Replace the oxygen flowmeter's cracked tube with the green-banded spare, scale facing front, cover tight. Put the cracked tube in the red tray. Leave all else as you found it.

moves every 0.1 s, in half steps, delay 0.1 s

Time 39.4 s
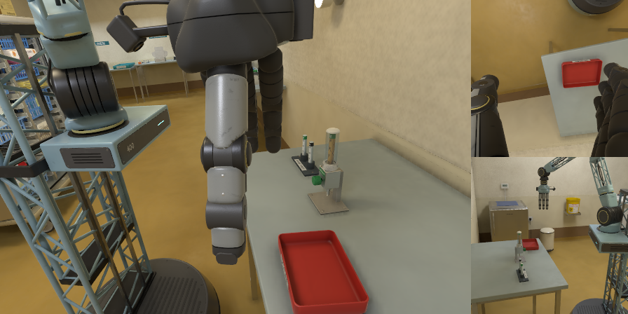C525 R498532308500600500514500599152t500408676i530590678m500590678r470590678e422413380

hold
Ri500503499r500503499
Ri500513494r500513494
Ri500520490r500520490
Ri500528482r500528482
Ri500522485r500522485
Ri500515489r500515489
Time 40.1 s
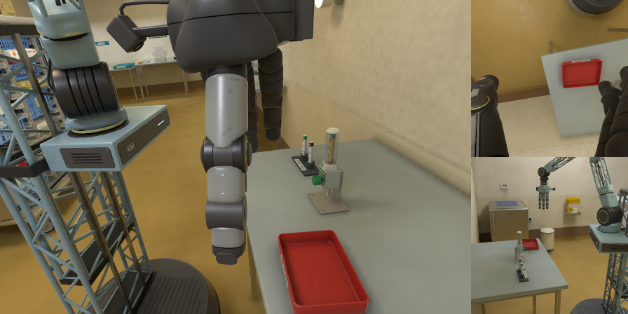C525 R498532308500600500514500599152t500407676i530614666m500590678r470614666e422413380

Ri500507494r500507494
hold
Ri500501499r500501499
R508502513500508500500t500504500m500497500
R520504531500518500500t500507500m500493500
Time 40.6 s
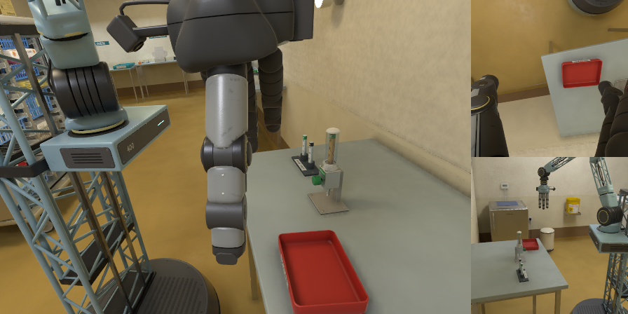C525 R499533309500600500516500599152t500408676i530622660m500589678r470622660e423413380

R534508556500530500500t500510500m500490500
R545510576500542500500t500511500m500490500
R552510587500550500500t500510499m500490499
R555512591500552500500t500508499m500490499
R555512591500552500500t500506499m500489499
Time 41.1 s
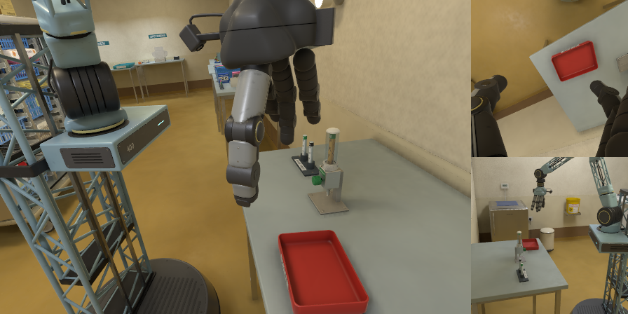C525 R509535325500600500547500588129t500422676i530623659m500575678r470623659e426411386

R555514591500552500500t500506500m500489500
R555512591502552500500t500507500m500489500
R557512592502552498500t500508500m500489500
R555512591500552498500t500508500m500489500
R555514591500550500500t500509500m500489500
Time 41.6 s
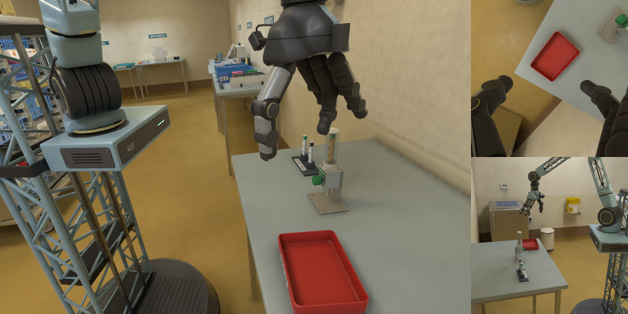C525 R523538349500600500582500557104t500431676i530623659m500558678r470623659e434411393

R555512591500550500500t500509500m500488500
R555514591502552500500t500509500m500488500
R555512591500552498500t500509500m500488500
R555512591500552498500t500509500m500488500
R555512591500552498500t500509500m500489500
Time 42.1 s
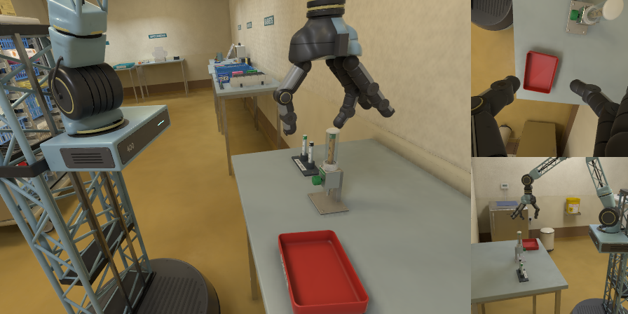C525 R538542373500600499599500513075t500443676i530623659m500541678r470623659e442412400

R555514591502552500500t500509500m500495500
R555514591502552500500t500510500m500496500
R555512589500550500500t500511500
R547510578500544498500t500512500
R537508562500536498500t500503500
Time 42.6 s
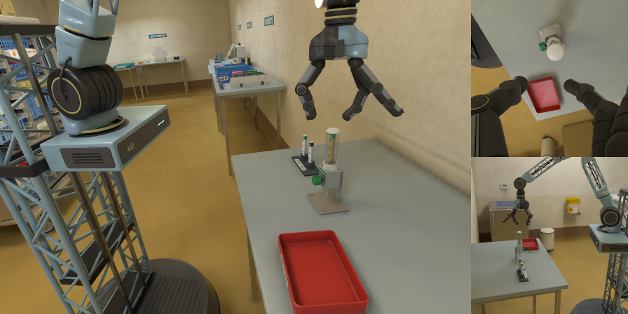C525 R552545396499600500594501467053t500456676i530623659m500533678r470623659e454416408

R523506538500522498500t500507498i500500499m500487497r500500499
R509502518500510500500t500502500i500502498m500500501r500502498e506504499
Rt500505500m500502501e499500494
Rt500501500m500503501
Rt500503500i500505496m500503500r500505496
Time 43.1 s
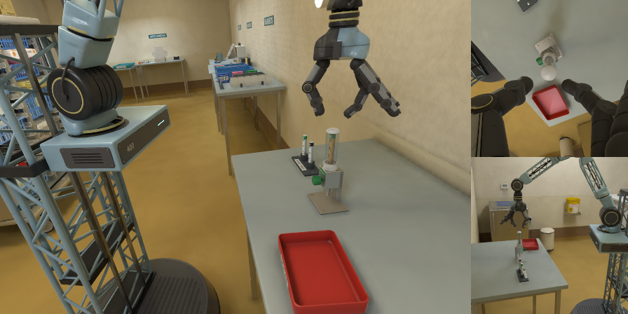C525 R556546403500600500589500454044t500463676i530621660m500531678r470621660e458417411

R500504500500512498500i500505496r500505496
R498508498500532500500i500503497r500503497
R496514497500554500500
R496520499500574500500i500501499r500501499
R496522499500584500500i500503497r500503497
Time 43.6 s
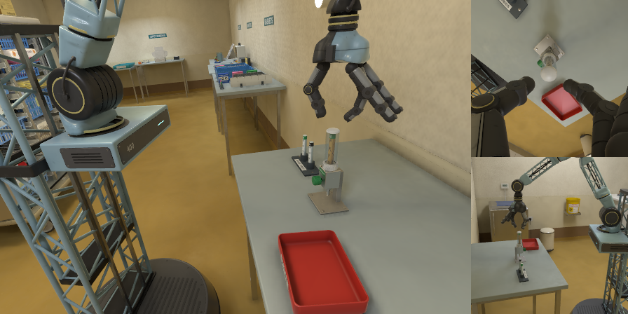C525 R556549403500600500567500426044t500465676i530622659m500532678r470622659e459418414

R496524497500588500500
R498524498500588500500i500503497r500503497
R498524500500588500500
R500522500498588500500
R500524502498588500500
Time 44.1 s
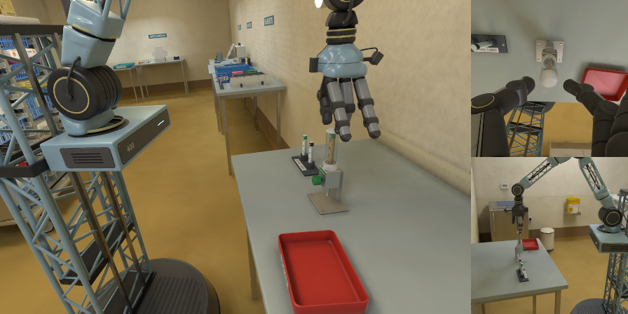C525 R555555402500600500493500400044t500465676i530622659m500532678r470622659e462419420

R500524502500588500500
R500522500500588500500
R500522498500588500500
R500524500500588500500
R500524502498588500500e516512527
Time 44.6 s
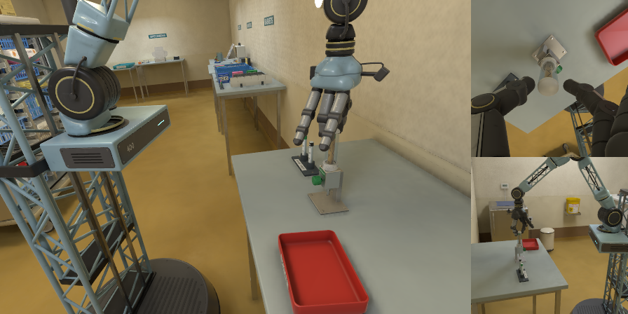C525 R555560403500600501429500430044t500465676i530622659m500532678r470622659e466421426

R500522500498586500500
R498520500500576500500
R500518500500562500500
R500510500500540500500
R500504500500518500500
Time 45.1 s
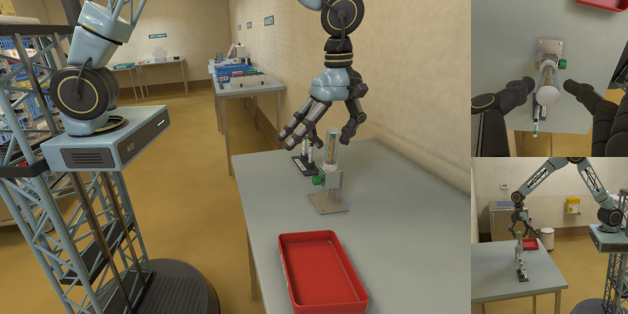C525 R555566403500600500401500489044t500465676i530622659m500532678r470622659e470424433

R500500500
hold
Ri500502498r500502498
Rt500503500m500496500
Rt500504500m500495500
R502498500t500504500i500503497r500503497
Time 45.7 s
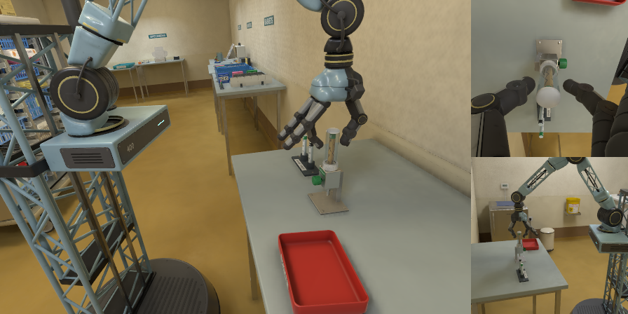C525 R555566403500600500400500493041t500466676i530622660m500531678r470621660e470425434

R502498502t500504500m500495500
R502500502500498500500t500504500m500495500
Rt500504500m500495500
Rt500504500m500499500
Rt500501500
R500500500500498500500t500508498i500502498m500485495r500502498
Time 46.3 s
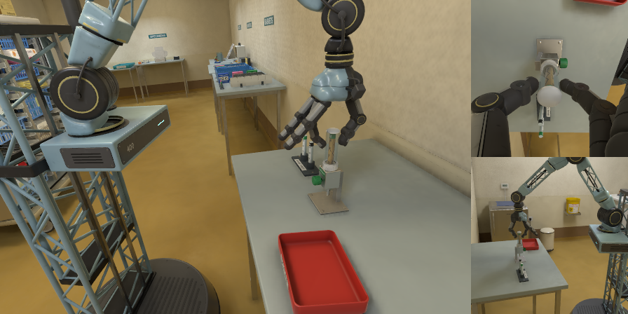C525 R556565403500600500400500492030t500472676i530621660m500526678r470621660e471425434

Rt500517494i500498501m500471488r500498501
R500500500500482500500t500524490i500495504m500462482r500495504
R500498500500456500500i500493505m500464483r500493505
R500498498500428500500i500495504m500464483r500495504
R502498498500410500500i500497502r500497502
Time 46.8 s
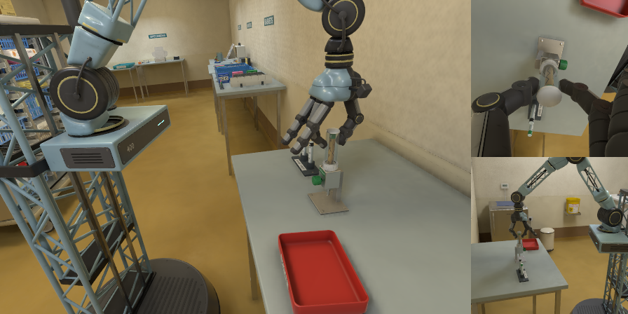C525 R556566403500600500407500464026t500474675i530609669m500523677r470609669e470425431

R502498498500402498500i500499500r500499500
R502498498500400498500
R502496500500400498500
R502498500500400500500
R502498500502402500500
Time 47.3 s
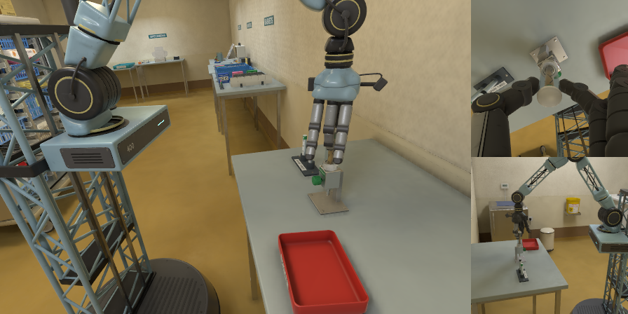C525 R555566403500600499461499408026t500474675i530603673m500523677r470603673e469423424

R502496500502402500500
R502496500502400498500e491498454
R502498500502400498500
R502496500502402498500
R502496502500402500500
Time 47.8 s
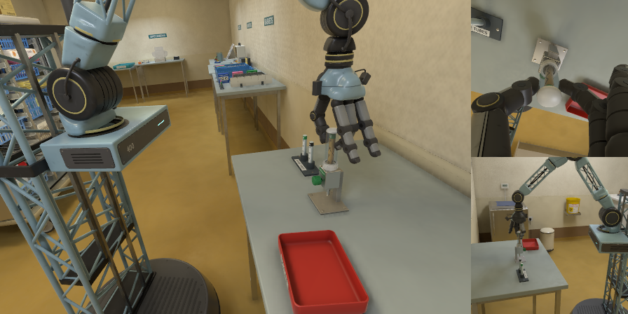C525 R556566403500600500555500416026t500474675i530603674m500523677r470602674e467423412

R502496502500400500500
R502496502502400500500
R500496502502400500500
R500496502502402500500
R500496502500402500500
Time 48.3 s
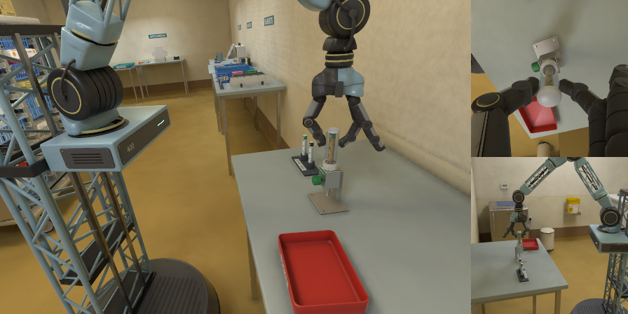C525 R556566403500600500598500483026t500474675i530603674m500523677r470602674e466424405

R500496502500400500500e495508455
R500496502500400500500
R500496500502402502500
R498496502500402502500
R498496500500400500500
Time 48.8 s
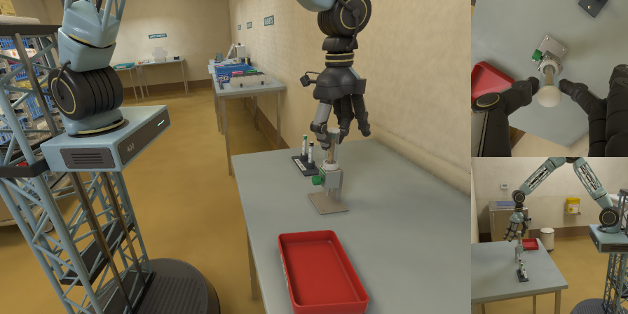C525 R556566403500600500575500566026t500474675i530603674m500523677r470602674e465426394

R498496500500400500500
R498496500500402500500
R498496500500402502500
R498496500500402500500e498520449
R498496500500400500500
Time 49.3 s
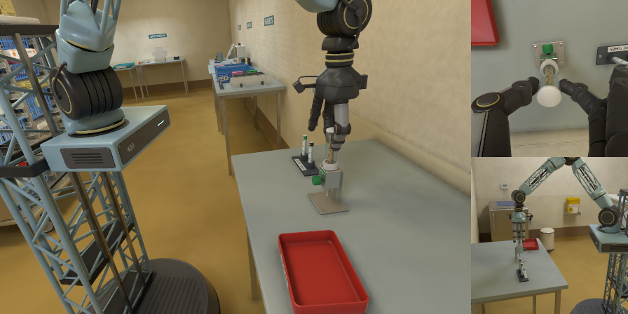C525 R556566403500600500486500599026t500474675i530603674m500523677r470602674e464430381

R498496498500400500500
R498496498500402500500
R498496498498402500500
R498496498498402500500
R500496498500400500500
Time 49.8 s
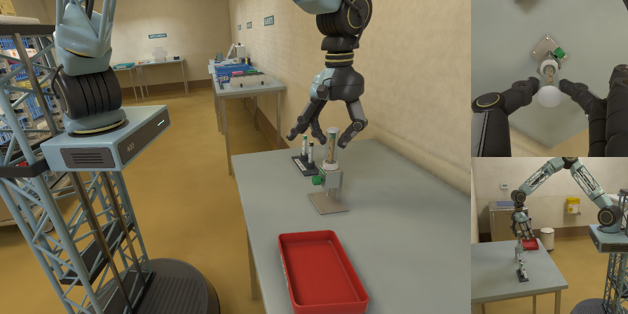C525 R556565403500600500419500558026t500474675i530602674m500523677r470602674e463435371

R501496496500400500500
R501496496500410498500e497532451
R501494496500422498500
R501496496500446498500
hold
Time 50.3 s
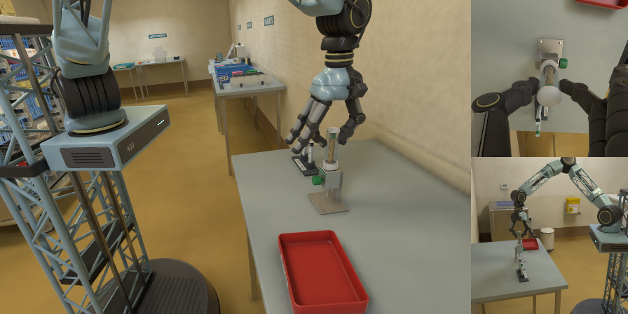C525 R556566403500600500402500479026t500474675i530602674m500523677r470602674e463444358

R502494498498494500500
hold
R503496496500502500500
R500500500500500500500
hold
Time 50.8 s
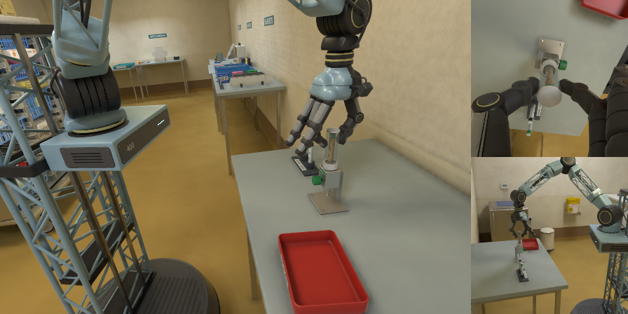C525 R556566403499600500403499476026t500474675i530602674m500523677r470602674e463444358

hold
hold
hold
R500500500500500500500
hold
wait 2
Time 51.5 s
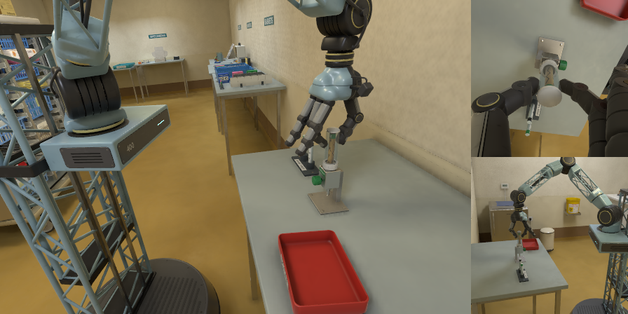C525 R556566403499600500403499475026t500474675i530602674m500523677r470602674e464445358

R500498498500504498500t500515495i500504498m500475490r500504498
R500494498t500504499i500501499m500494498r500501499
R500494498500504498500t500499500i500501500m500500501r500501500
Ri500499501m500501500r500499501
Rt500499499i500496503r500496503
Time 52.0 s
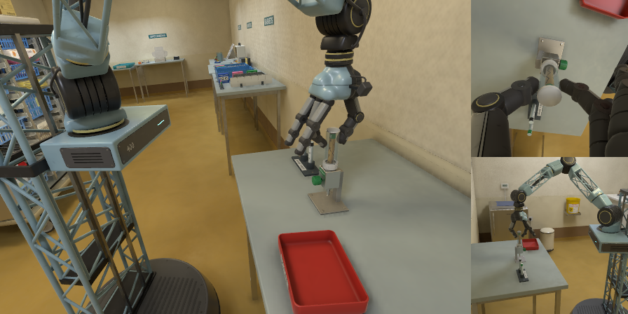C525 R556565403500600500403500477030t500472675i530603673m500526679r470603673e463444358

R500500498500506500500m500500499
R500500500500530500500t500497500i500504498m500503499r500504498
R500500500500556500500t500496500m500504499
R500498502500578500500t500497500
R500500502500592500500i500509494m500502500r500509494
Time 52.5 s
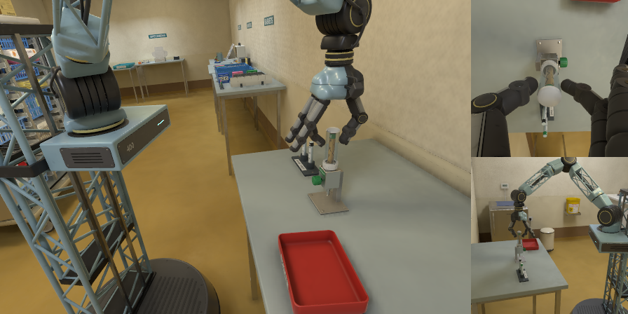C525 R556565403500600500400500505036t500469675i530604673m500529677r470603673e463441361

R500500500500598500500t500500501i500511492r500511492
R500500500500600500500t500500501i500516488r500516488
R500498500500600500500m500500501e502476543
R500500500500598500500i500510492
R500500500500598500500t500499500r500505496
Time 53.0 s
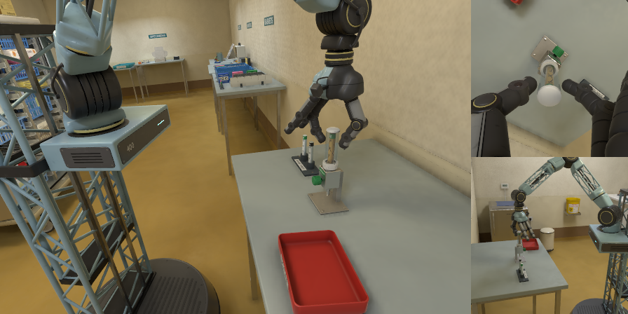C525 R556565403500600500441500581038t500468676i530617664m500530678r470617664e463433373

R500500500500598500500i500505496r500505496
R500498502500598500500r500505496
R498498500500598500500r500505496
R498500500500600500500i500505496
R500500500500600500500r500502498
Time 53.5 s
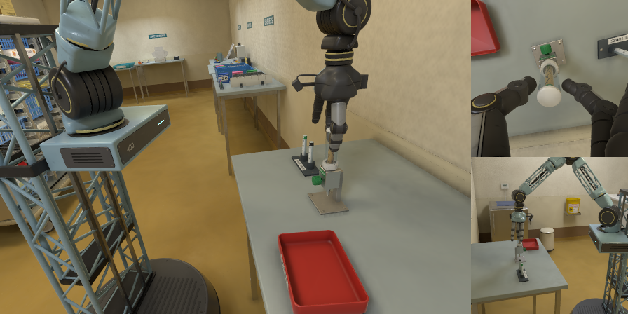C525 R556565403500600500526500597039t500467676i530621660m500530678r470623658e464428385

R500500500500598502500r500502498
R500500500500598500500
R500500502500598500500r500503497
R500498502500598500500e503492533
R500500500500598500500
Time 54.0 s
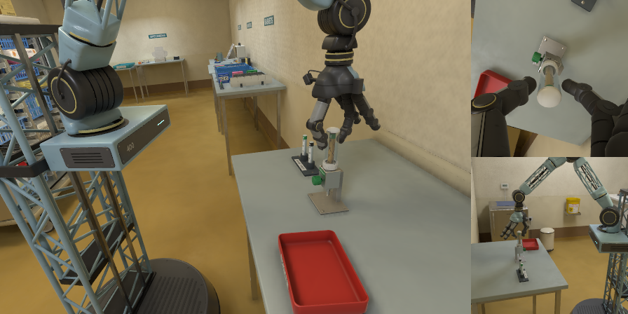C525 R556565403500600500595500531039t500467676i530624657m500530678r470622659e465424398

R500500498500598500500
R498500502500598500500
R500498502500600500500
R500500500500600500500
R500500500500598500500
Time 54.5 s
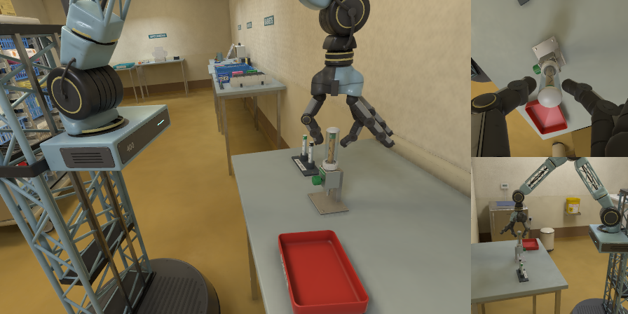C525 R556565403500600500588500452039t500467676i530625657m500530678r470622659e466423406

R500500500500598500500
R500500500500598500500
R500500500500598500500
R500500500498598500500e505500533
R500500502498600502500
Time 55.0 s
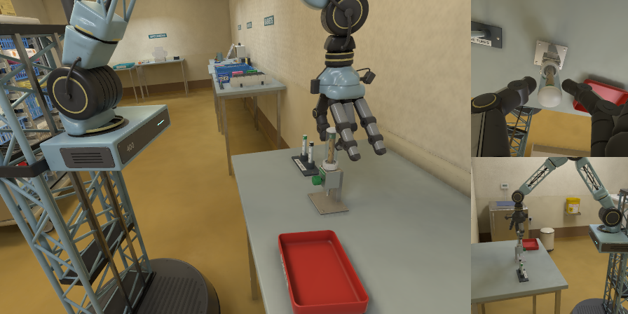C525 R556565403500600500509500400039t500467676i530625657m500530678r470622659e467423418

R500500500500600500500
R500500500500598500500
R498500500500598500500
R500500500500598500500
R500502498498598500500
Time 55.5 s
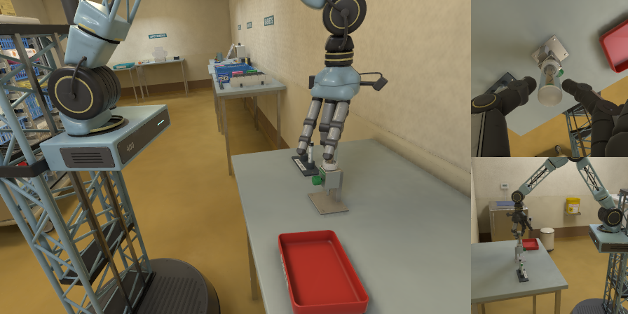C525 R556565403500600500434501425039t500467676i530625657m500530678r470622659e469423425

R500500498498596502500
R500500500500586502500
R502500500500572500500
R500500500500542500500
hold
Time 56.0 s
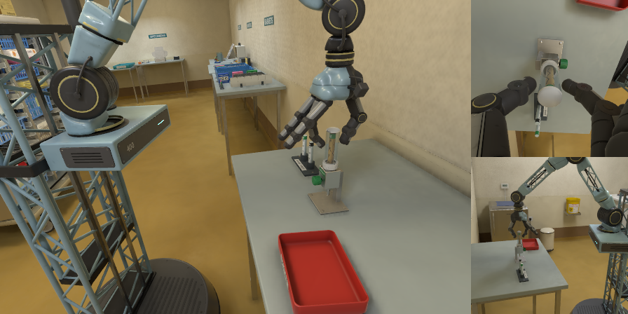C525 R556565403500600500400500491039t500467676i530625657m500530678r470622659e470425434

hold
hold
Rt500503500m500496500r500503497
Rt500505500m500494500
hold
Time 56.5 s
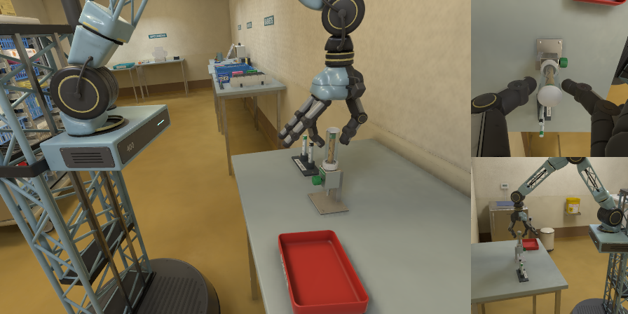C525 R556565403500600500400500493036t500468676i530625657m500528678r470622660e471425435

Rt500505500m500494500r500503497
Rt500505500m500499499
R500500498500498500500t500501500m500497499
Rt500509497i500497502m500484494r500502499
R500500500500494500500t500517494i500494505m500470488r500498501
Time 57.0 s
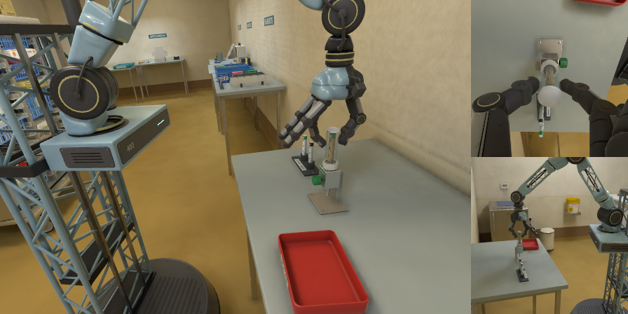C525 R556565403500600500400500492029t500473676i530624657m500526678r470621660e471425435

R500500500500472500500t500524490i500493506m500462482r500494505e495496481
R500498498500444500500i500492506r500492506
R500498498500422500500t500524490i500492506m500463482r500492506
R500498500500408498500i500492506r500492506
R500498500500402498500i500492505r500492505
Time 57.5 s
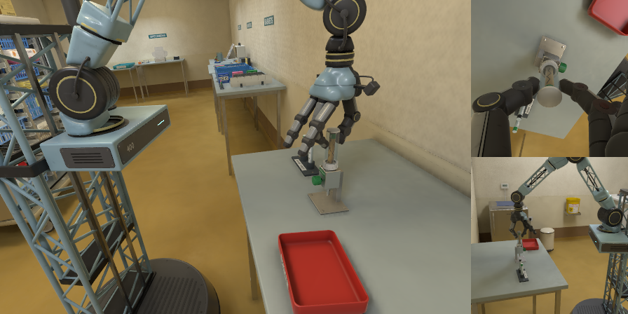C525 R556565403500600500413499451025t500474675i530614666m500523678r470613667e470424430

R500498498500400500500t500523491i500492505r500492505
R502498500500400500500i500492505r500495503
R500498500502400500500i500492505r500494503
R500498498502402500500i500492504
R502498500502402500500
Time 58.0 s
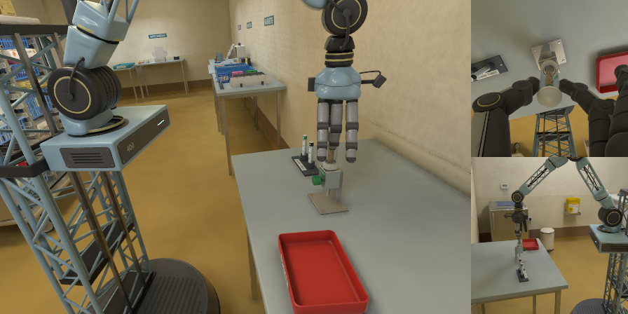C525 R556565403500600500485500401025t500474675i530602673m500523678r470603673e468423421

R500496500500400500500r500495502
R500498500500400498500i500496501r500495502
R500498500502402498500e492500456
R500496500502402500500r500497501
R502498500502402500500
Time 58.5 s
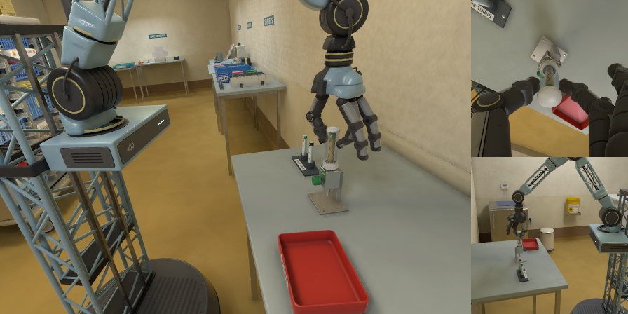C525 R556565403500600500568500426025t500474675i530594676m500523678r470596675e467423412

R500498500500400500500
R500496500500400500500
R500496500500402500500
R500496500500402500500
R500496500500400500500e497508455
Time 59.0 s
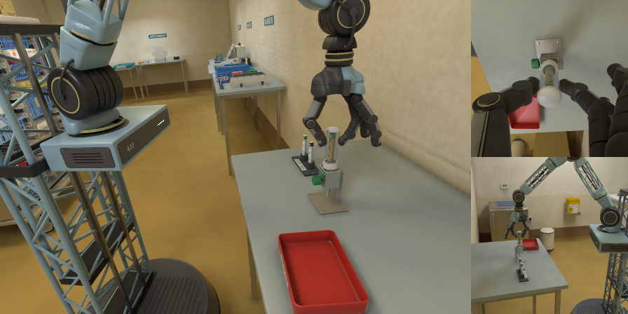C525 R556565403500600500600500507025t500474675i530594676m500523678r470595676e465424402

R500496500500400502500
R500496500502402502500
R500496500502402500500
R500496500500402500500
R500496500500400500500
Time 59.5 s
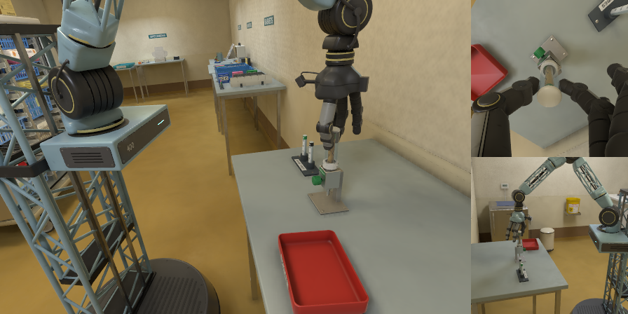C525 R556565403500600500556500583025t500474675i530594676m500523678r470595676e464426391

R500496500500400500500
R498496498500402500500
R498496498500402500500e495520451
R500496498500402500500
R500496498500400500500
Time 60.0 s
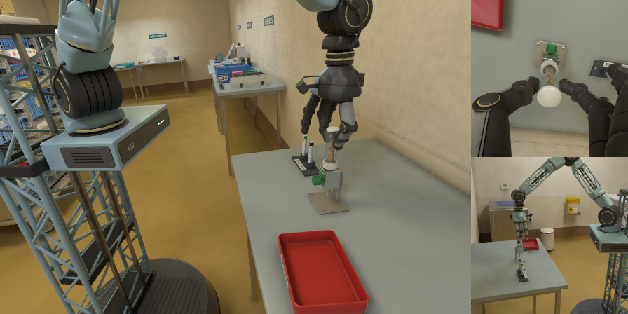C525 R556565403500600500470500596025t500474675i530594676m500523678r470595676e464430380

R498496500500400500500
R500496500500402500500
R500496500500402498500
R500496500500402498500e496530449
R498496500500402500500
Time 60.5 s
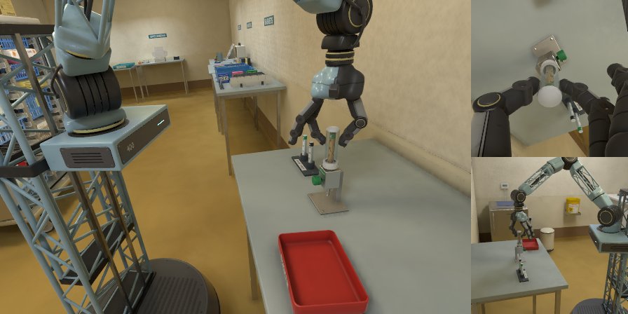C525 R556565403500600500407500536025t500474675i530594676m500523678r470595676e463437368

R500496498500412500500
R500496500500428500500
R500496500500458498500
hold
hold
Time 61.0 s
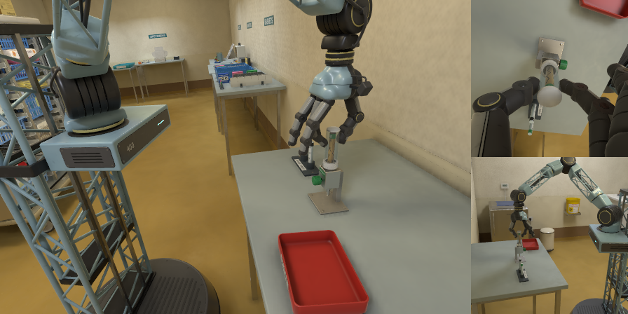C525 R556565403500600500403500476025t500474675i530594676m500523678r470595676e463444358

hold
R500500500500500500500
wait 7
R500498500t500517494m500473490
R500496500500502500500t500505499m500492498
Rt500499500m500500501
R500496500m500500499
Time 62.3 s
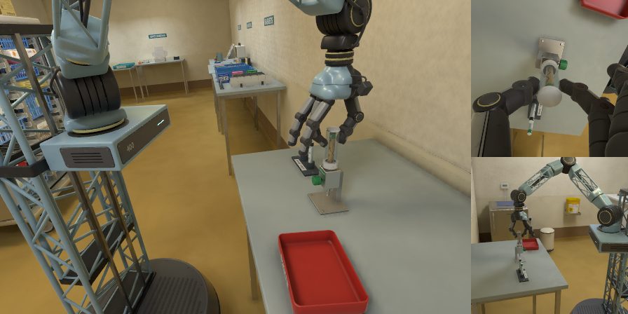C525 R556565403500600500403500477027t500474676i530594676m500524678r470595676e463443358

R500498500500502500500t500499499m500500499
R500498500500506500500m500500499
R500500500500528500500t500497500i500504498m500503500r500504498
R500500500500556500500t500495500i500513494m500505500r500513493
R500500502500580500500i500520489r500520489
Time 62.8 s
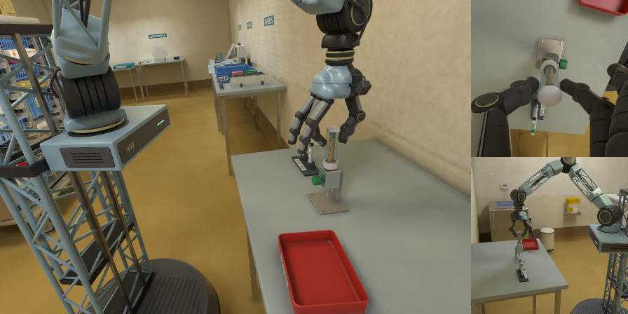C525 R556565403500600500400500491032t500471675i530596675m500527678r470596675e463441361

R500498500500592500500t500497501r500520488
R498498500500598500500t500499500i500515490m500501500r500514491
R500498500500598500500i500512491r500510492
R500500500500598500500i500509493r500507494e501474545
R500500500500598500500i500505495
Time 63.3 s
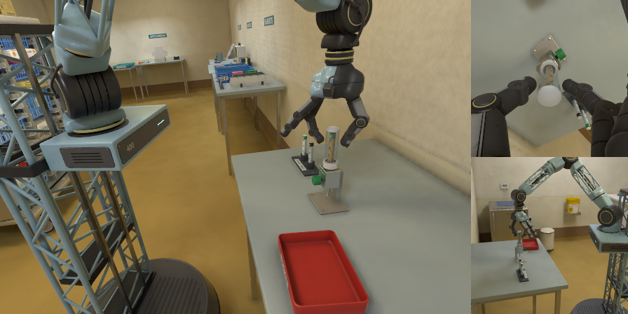C525 R556564403500600500421500562040t500467676i530619662m500531678r470619661e463434371

R498500500500600500500i500503497
R500498502500600500500
R500500502500598502500r500501499
R500500498500598502500
R500500498500598500500
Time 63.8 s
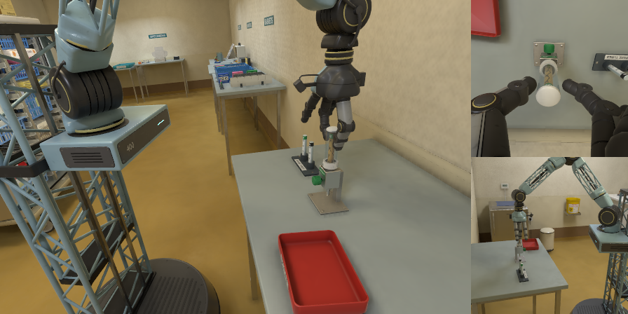C525 R556564403500600500500500600040t500468676i530624657m500531678r470624657e464428384

R500498500500598500500e502486539
R498500502500598500500
R500500500500598500500
R500500500500598500500
R500498502500600500500
